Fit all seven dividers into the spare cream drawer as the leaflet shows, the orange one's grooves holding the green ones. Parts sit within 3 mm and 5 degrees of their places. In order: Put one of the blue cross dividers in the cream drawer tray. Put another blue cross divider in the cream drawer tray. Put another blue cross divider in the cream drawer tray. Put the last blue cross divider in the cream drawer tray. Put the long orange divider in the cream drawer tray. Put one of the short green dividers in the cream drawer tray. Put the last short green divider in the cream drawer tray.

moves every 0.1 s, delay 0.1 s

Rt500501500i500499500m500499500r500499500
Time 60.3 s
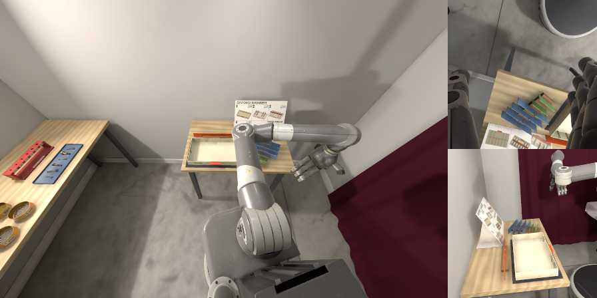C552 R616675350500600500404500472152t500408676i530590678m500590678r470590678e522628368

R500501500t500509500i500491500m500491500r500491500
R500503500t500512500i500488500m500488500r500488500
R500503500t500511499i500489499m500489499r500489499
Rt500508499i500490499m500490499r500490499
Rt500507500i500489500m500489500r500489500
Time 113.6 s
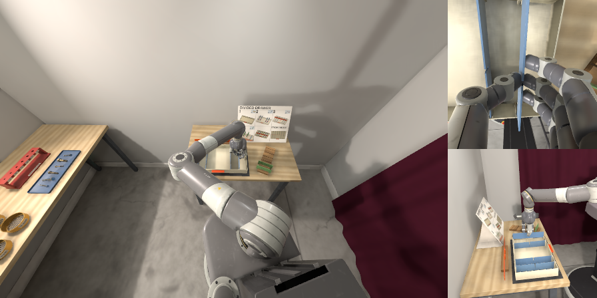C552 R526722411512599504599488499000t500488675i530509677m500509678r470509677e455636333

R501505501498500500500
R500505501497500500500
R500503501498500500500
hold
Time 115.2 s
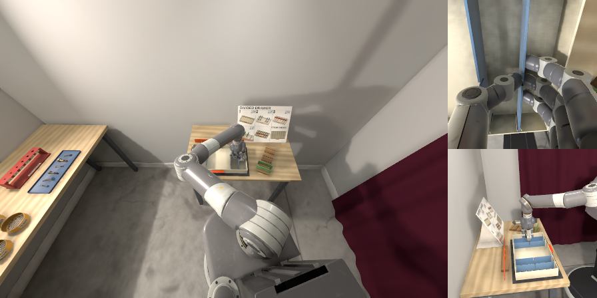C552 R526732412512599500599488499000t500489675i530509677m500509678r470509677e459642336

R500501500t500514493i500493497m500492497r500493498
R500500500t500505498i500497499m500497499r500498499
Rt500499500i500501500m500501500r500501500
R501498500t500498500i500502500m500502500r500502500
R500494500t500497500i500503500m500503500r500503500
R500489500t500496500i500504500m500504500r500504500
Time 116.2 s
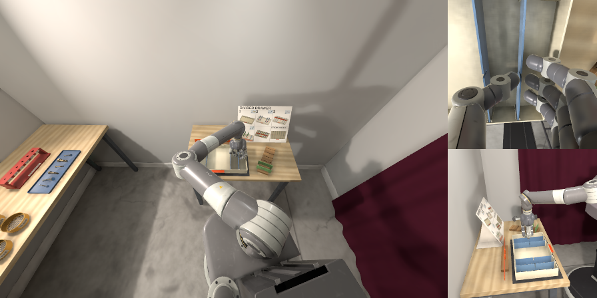C552 R526724412512599500599488500008t500483676i530514678m500514678r470514678e457637336

R486487516499482500500
R485489517500482500500t500499500m500501500
R485492517500482500500
R483494517500482500500
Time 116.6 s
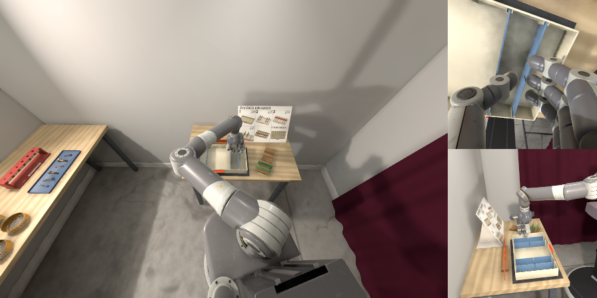C552 R520718418512599503596488525011t500482676i530516678m500516678r470516678e457632336

R484496518500482500500e502496503
R484498518500482500500e503497504
R484499518500482500500e504497505
R483500518501482501500e504497505
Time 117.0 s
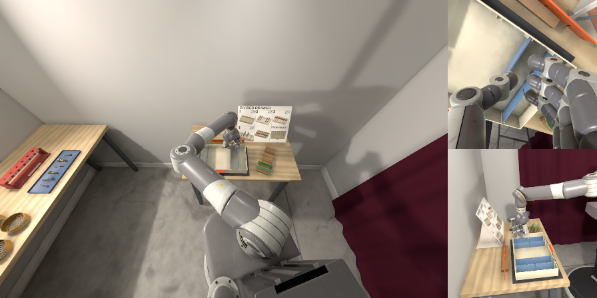C552 R513716426511599505585488551012t500482676i530516678m500517678r470516678e458629338

R484501518501482501500e504499504
R484501518501482500500e505498506
R484502519500482500500e507497507
R483502518500483500500e507498507
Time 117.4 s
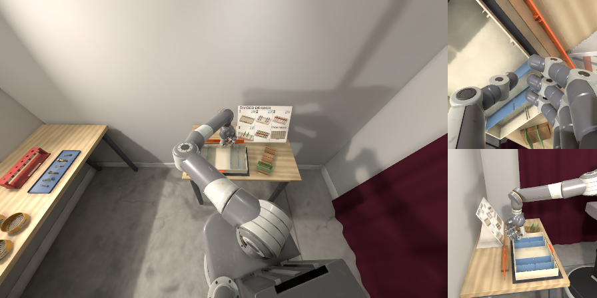C552 R505716435508599508567488573012t500481676i530516678m500517678r470516678e460628341

R484502518501483501500e508500508
R484502518501482501500
R484502518500482500500
R484502518500482500500
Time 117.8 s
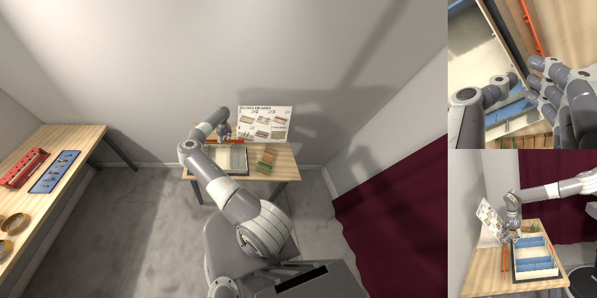C552 R498718443505599510545489589012t500481676i530516678m500517678r470516678e464628344

R483501518501482501500
R484501518501482501500
R485502518500482500500
R486502517500484500500
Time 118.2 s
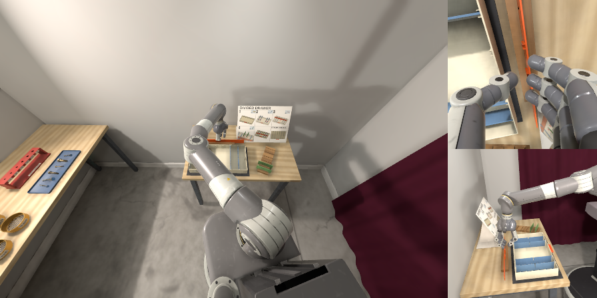C552 R490718451502599511518489598012t500481676i530516678m500517678r470516678e470627349

R491501510501491501500
hold
hold
R500500500500500500500
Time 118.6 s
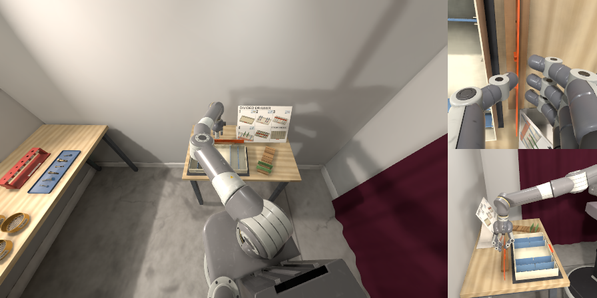C552 R486719456500599511503489599012t500481676i530516678m500517678r470516678e474628352

hold
hold
R504511498500499500500e501509500
R508522497e503514500
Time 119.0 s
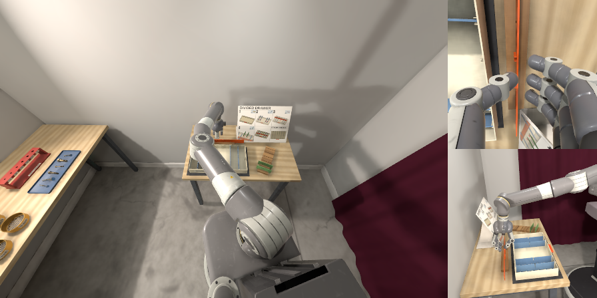C552 R486719456500599511503489599012t500481676i530516678m500517678r470516678e474628352

R507525498e504513500
R504520499e504511501
R502516499
R500511500
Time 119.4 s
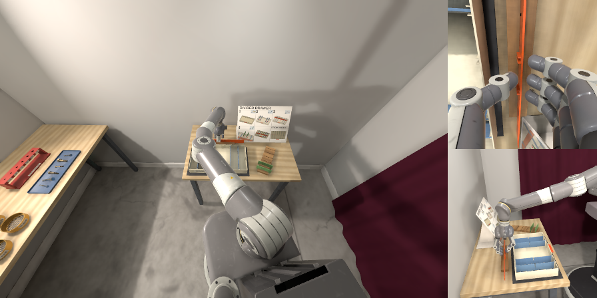C552 R489729455500599511502489599012t500481676i530516678m500517678r470516678e476633353

R500506500
hold
hold
R500500500500499500500
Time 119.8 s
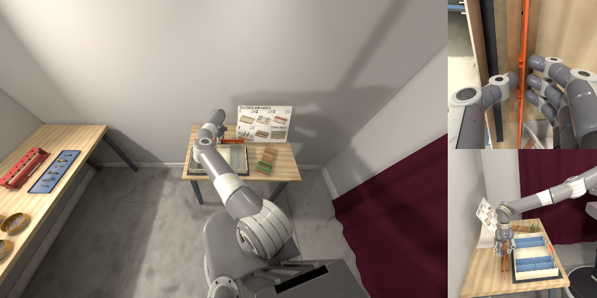C552 R489732455500599511502489599012t500481676i530516678m500517678r470516678e477635353

hold
hold
Rt500504500i500497500m500496500r500497500
Ri500496500m500495500r500496500
Rt500504500m500495500
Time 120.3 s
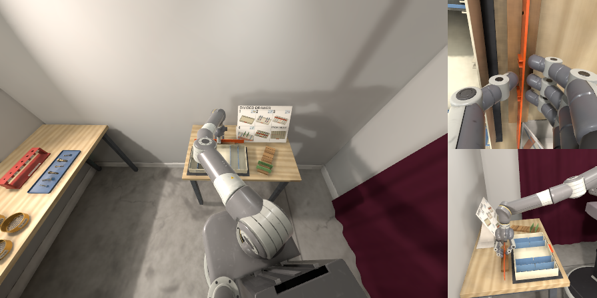C552 R489732455500599511501489599011t500482676i530516678m500516678r470516678e477635353

Rt500504500i500496500m500495500r500496500
Rt500504500i500496500m500495500r500496500
Rt500504500i500496500m500495500r500496500
Rt500499500i500496500m500500499r500496500
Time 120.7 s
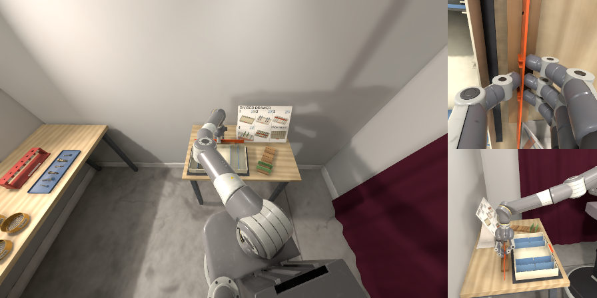C552 R489732455500599511501489599001t500486676i530511678m500511678r470511678e477635353

Rt500504499i500499500m500497499r500499500
R500500500t500512495i500496498m500494497r500496498
Rt500520490i500493496m500490496r500493496
Rt500520489i500491495m500489495r500491495
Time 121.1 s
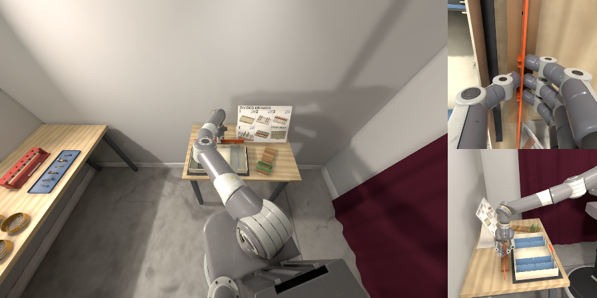C552 R489731455500599511501489599000t500487676i530510678m500509678r470510678e477635353

Rt500520490i500490496m500488495r500490496
R500498500
R500488500t500519491
R500477499500501500500
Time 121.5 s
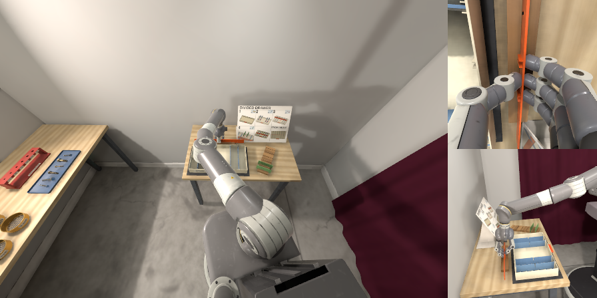C552 R489731455500599511501489599000t500489675i530509677m500509678r470509677e477635353

R500469497500505500500
R500467495500510500500e486484492
R499475493500517500500e486491491
R500485491499525500500e489497491
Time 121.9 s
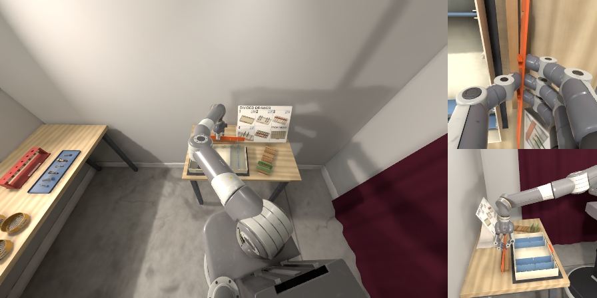C552 R489719454501599512509488599000t500489675i530509677m500509678r470509678e472628351

R500490490499528500500e490501492
R500492489500528500500
R500494488500528500500
R499495487500528500500
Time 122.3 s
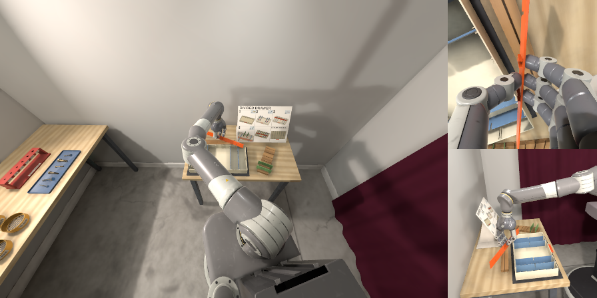C552 R489714449505599510548489587000t500489675i530509677m500509678r470509678e467628347

R500496487500528500500e490507490
R499497487500527500500
R500498487500527500500
R500499487500528500500
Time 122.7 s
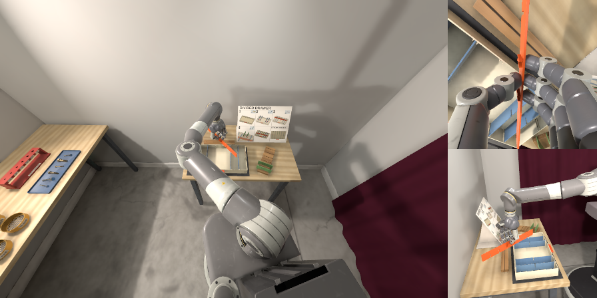C552 R489712443509599508580488559000t500489675i530509677m500509678r470509678e462630342

R500500486500528500500
R499500486500528500500e494508493
R500499486500528500500e495509493
R500500487500528500500e496508494
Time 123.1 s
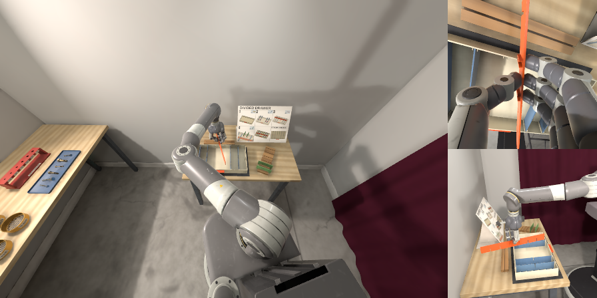C552 R489712437511599504597488519000t500489675i530509677m500509678r470509678e459632339

R500501487500527500500e497507496
R500501486500527500500e496505495
R500500487500528500500e497506495
R500501487500528500500e498508496
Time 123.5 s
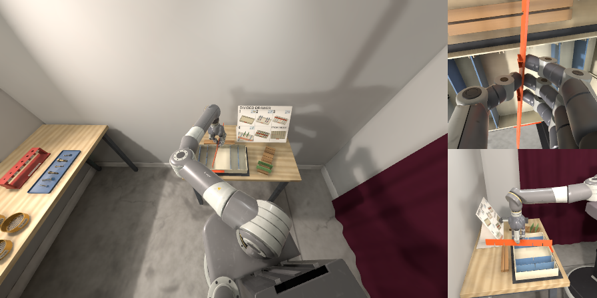C552 R489712431512599500596489476000t500489675i530509677m500509678r470509678e457635336

R501502486500528500500e498507497
R500502486500528500500e497505495
R500502487500528500500e498507495
R500502487500527500500e498508495
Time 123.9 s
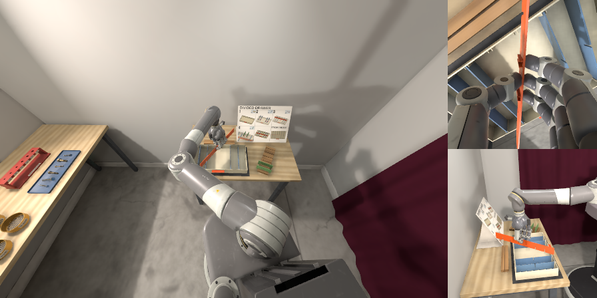C552 R488713425510599495577489437000t500489675i530509677m500509678r470509678e455638333

R500503487499527500500e499509495
R500503486499528500500
R500503486500528500500
R500502487500528500500
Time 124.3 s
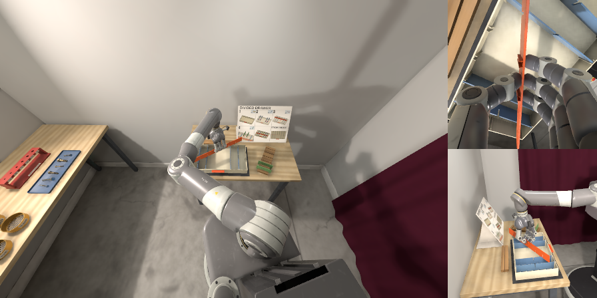C552 R489714419508599491543489411000t500489675i530509677m500509678r470509678e454642330

R501502487499528500500
R501502488499526500500e499509494
R500502492500515500500
R500500497500504500500
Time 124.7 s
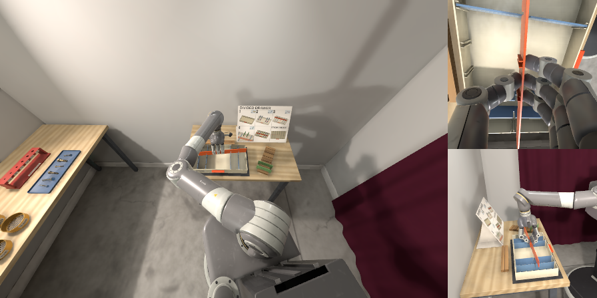C552 R488715413503599489502489401000t500489675i530509678m500509678r470509678e453645327

R500500500
R501500501499500500500
hold
hold
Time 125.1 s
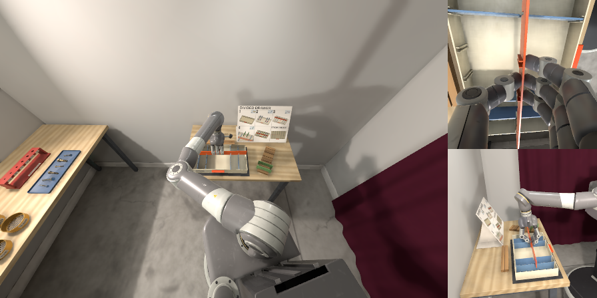C552 R488715412503599488498488401000t500489675i530509678m500509678r470509678e453646327

R500504499
R501509499
R501510500
R500508500
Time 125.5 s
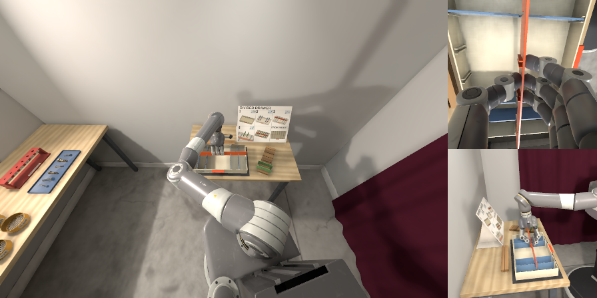C552 R489717412503599488498488401000t500489675i530509678m500509678r470509678e453647327

R499506500501499500500
R499505500e498498499
R499504500500500500500e498493501
R498503500e498492501
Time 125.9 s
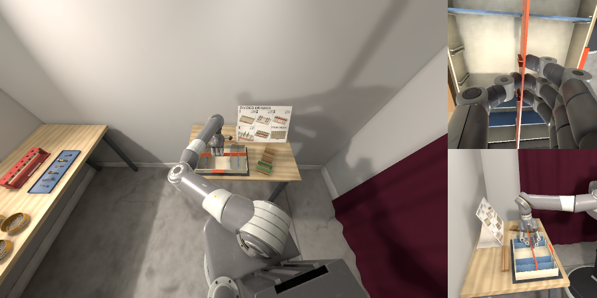C552 R488720412503599489499489401000t500489675i530509678m500509678r470509677e453648327

R499502500500500501500
R499503500
R499504500500500501500
R499504500t500519491i500489495m500489496r500490495
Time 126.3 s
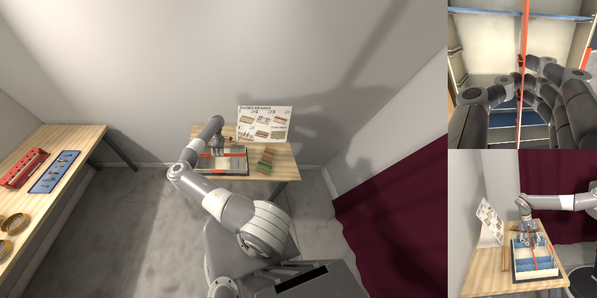C552 R488722412502599488499488401000t500489675i530509678m500509678r470509677e453646327

R500505500500500502500
R501506500
hold
hold
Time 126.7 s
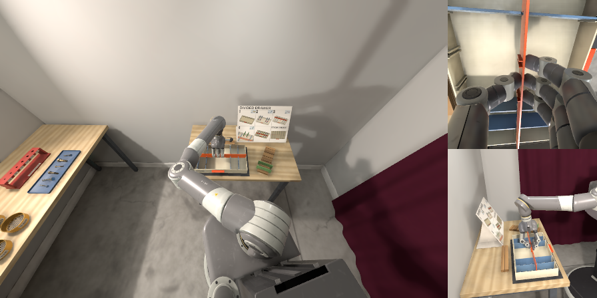C552 R488724412500599488499488401000t500488675i530509678m500509678r470509677e454647328

hold
R500505499
R500511500
R500513500
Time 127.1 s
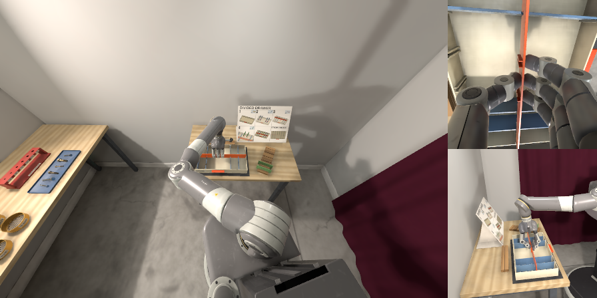C552 R489725412500599488499488401000t500488675i530509677m500509678r470509677e454647328

R500511500e501501501
R500509500e499496501
R500507500e499496501
R500505500e500499500
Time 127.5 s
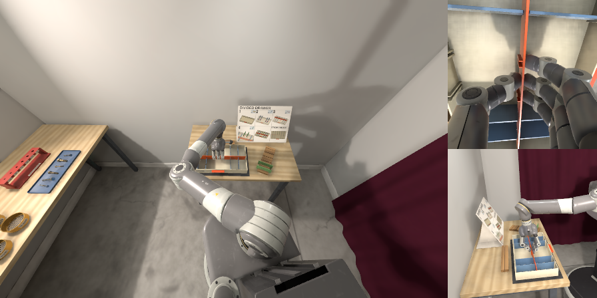C552 R489730412500599488499488401000t500488675i530509677m500509678r470509677e455648328

R500503500
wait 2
Rt500510496i500495498m500495498r500495498
Rt500499500i500499500m500499500r500499500
R500499500t500498500i500502500m500501500r500501500
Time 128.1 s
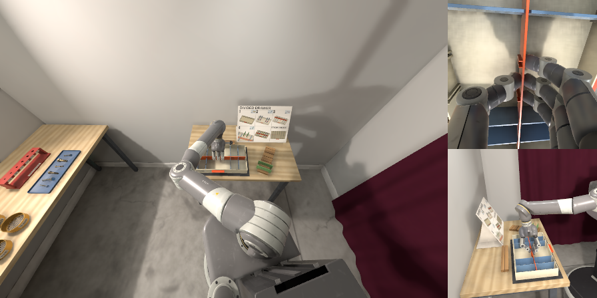C552 R488732412500599488499488401000t500488675i530509678m500509678r470509677e455648329

R500498500t500497500i500503500m500503500r500503500
R500494500t500497500i500504500m500504500r500504500
R500488500t500496500i500505500m500507500r500505500
R501482500m500505500
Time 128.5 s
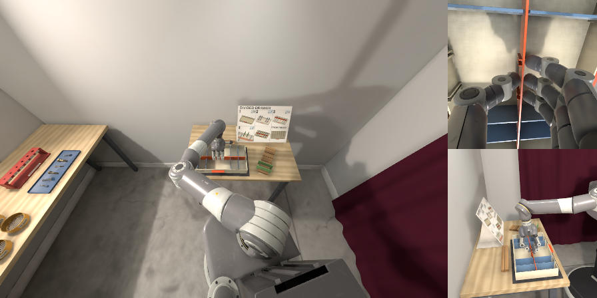C552 R488730412500599488499488401005t500485676i530513678m500512678r470512677e454647328

R504478499i500503500r500503500
R518478497500503500500
R534480494500505500500t500499500e503490508
R544485492500506500500
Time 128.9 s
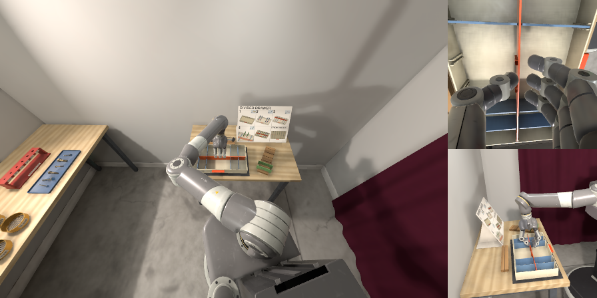C552 R494720411500599489496489401011t500482676i530516678m500516678r470516678e453641329

R548488492499506500500
R548492492499506500500
R549497492500507500500e515499517
R549500491500507500500e517503517
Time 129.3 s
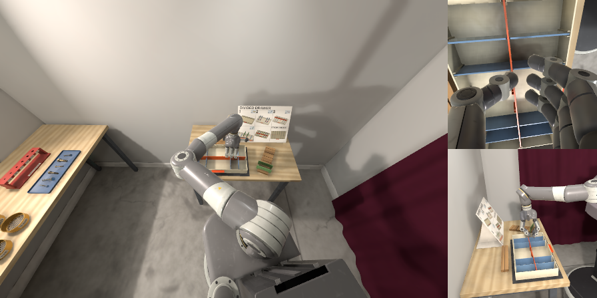C552 R515716408498599489487489402012t500481676i530516678m500517678r470516678e457637335

R549501491500506499500
R548502491500506499500
R548503491499507500500
R549503492499507500500e526503520
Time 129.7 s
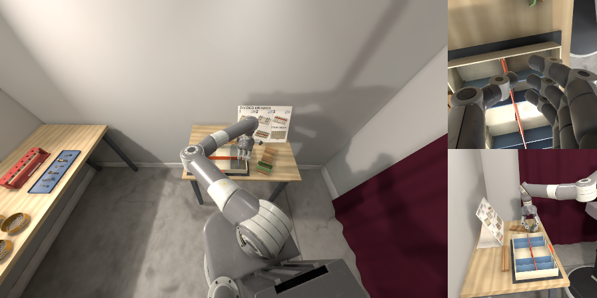C552 R537717403497599489477489403012t500481676i530516678m500517678r470516678e465637344

R549502492500506499500e526505518
R548502491500506499500e527504517
R547502491500506500500e529503517
R545503492500506500500
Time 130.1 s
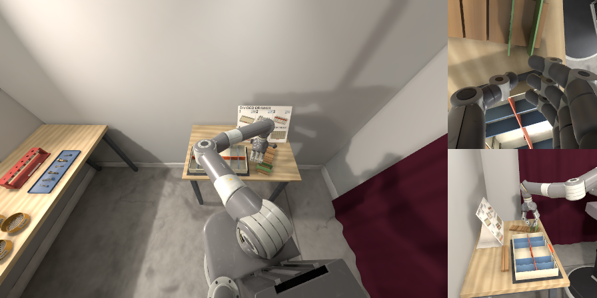C552 R559718400496599489467488406012t500481676i530516678m500517678r470516678e478638353

R540502493500506499500
R532501494500504499500
R524501496500503499500
R513501498
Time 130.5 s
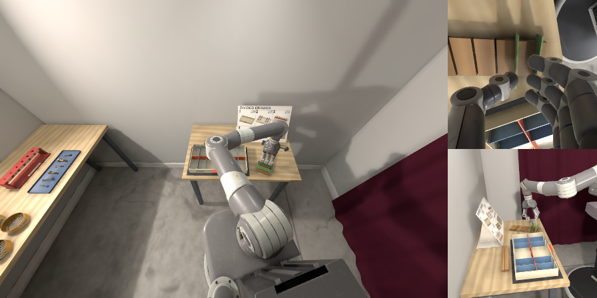C552 R575719397495599489460488409012t500481676i530516678m500517678r470516678e490638359

R504500499
hold
hold
R497512501
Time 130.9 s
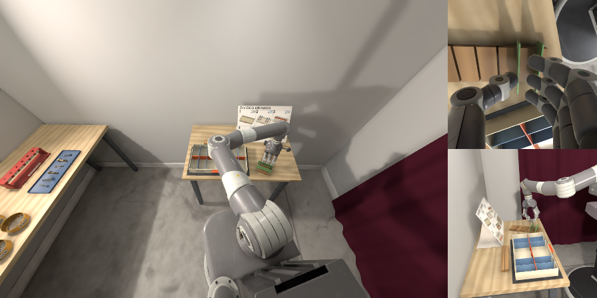C552 R577719396496599489459488409012t500481676i530516678m500517678r470516678e493639360

R495523503501500500500e499518495
R495524503e500519495
R497520501e501514496
R499516500e502511497
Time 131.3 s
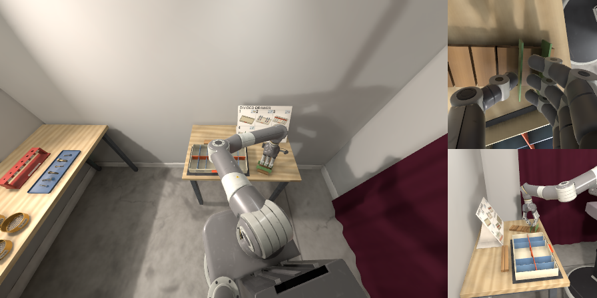C552 R576727397496599489459488409012t500481676i530516678m500517678r470516678e493644358

R500512500
R499506500
hold
R500500500
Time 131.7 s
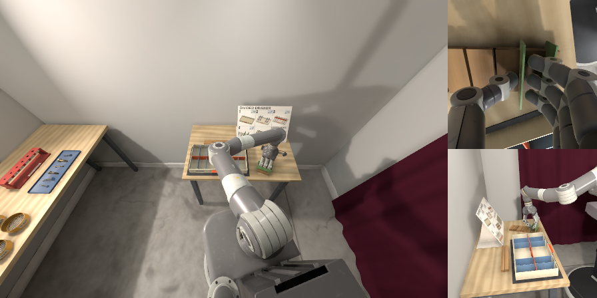C552 R575732397496599490459489409012t500481676i530516678m500517678r470516678e493648357

hold
Rt500504500i500496500m500495500r500497500
Rt500505500m500494500r500496500
Rt500505500i500496500
Rt500505500i500495500m500494499r500496500
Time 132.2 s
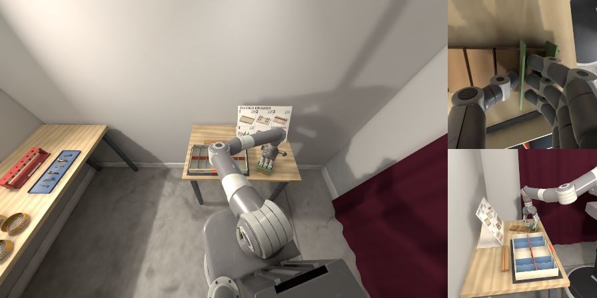C552 R575732397496599490459489409007t500484676i530514678m500513678r470514678e493648357

Rt500505500m500495499r500496500
Rt500501500i500495500m500499500r500496500
Ri500496500r500496500
Rt500506498i500498499m500497499r500499500
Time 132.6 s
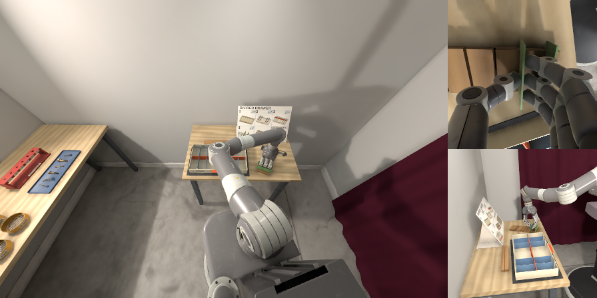C552 R575732397496599490459489409000t500487677i530510678m500510678r470511678e493648357

Rt500514494i500495497m500493497r500496498
Rt500521490i500492496m500489496r500492496
Rt500521489i500490495m500489495r500490495
Rm500488495
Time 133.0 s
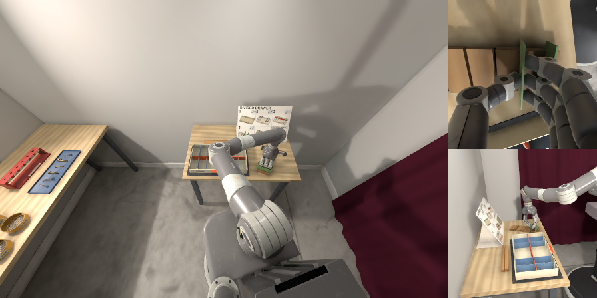C552 R575732397496599490459489409000t500488676i530509678m500509678r470510678e493648357

R500498500t500520490i500489496
R500488500
R498476500r500490496
R491465503500495500500
